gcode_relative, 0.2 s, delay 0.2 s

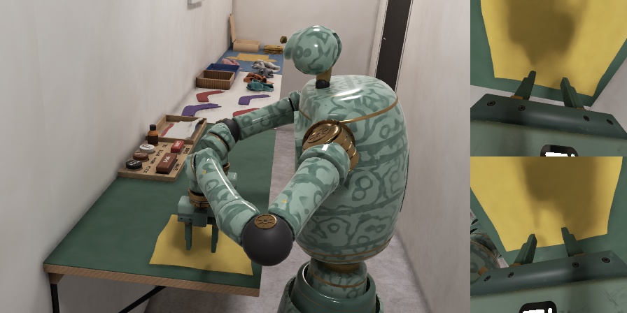R 378 107 43, 0 1 -100, 100 1 0, 50. L 385 275 44, 0 -1 -100, -100 0 0, 50. Base. Camera 235 1266 674, 8 -93 -36, -99 -10 6

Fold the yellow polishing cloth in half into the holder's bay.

T1 G91 G1 X0.3 Y0.2 Z-7.2
T2 G91 G1 X0.9 Y0.0 Z-8.4
